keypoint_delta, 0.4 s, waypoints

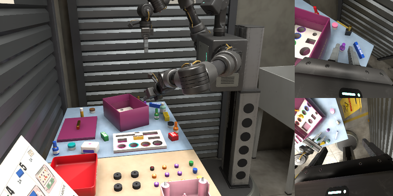R -13 224 1478, 0 100 0, -4 0 100, 110. L -6 464 1315, -44 58 68, 84 -1 54, 27. Base. Camera 553, -1 33 94, 100 2 0

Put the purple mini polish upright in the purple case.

R499500501 L469468547544570435543570436 B500500500
